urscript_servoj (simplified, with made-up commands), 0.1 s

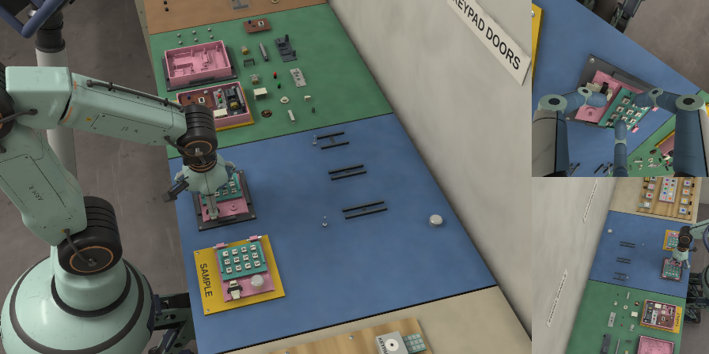R joints -6 -27 140 15 52 -93, 236 79 37, 1 23 -97, 0 97 23, 42, tips 0 -29 133, 25 14 133, -25 15 133. Torso joints 25. Base. Camera 239 -706 936, 10 66 -74, 97 -22 -6
servoj([-0.1116, -0.4754, 2.4479, 0.2562, 0.9101, -1.6205])
rq_move(180)
set_thumb([0.000, -0.029, 0.133])
set_index([0.025, 0.014, 0.133])
set_middle([-0.025, 0.015, 0.133])
set_torso([0.025])
set_base([0.000, 0.000, 0.0000])

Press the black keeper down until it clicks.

servoj([-0.1097, -0.4761, 2.4492, 0.2583, 0.9103, -1.6252])
set_middle([-0.025, 0.015, 0.132])
